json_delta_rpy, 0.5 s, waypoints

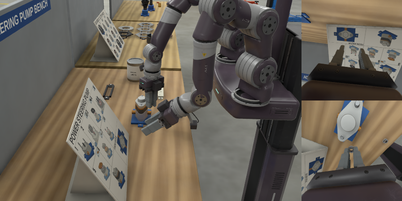R 408 1 107, 1 1 -100, -78 -63 -1, 15. L 413 247 148, 75 -13 -65, 17 99 0, 45. Base. Camera 394 1160 729, 1 -89 -46, -100 -3 2

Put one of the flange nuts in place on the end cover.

{"right": {"position": {"x": 39.4, "y": -19.3, "z": 15.9}, "rotation": {"roll": -0.7, "pitch": -0.3, "yaw": 20.7}, "grip": 0.00}, "left": {"position": {"x": 0.0, "y": -0.1, "z": 0.0}}, "base": {"forward": 0.0, "left": -0.1, "turn_left": 0.0}}
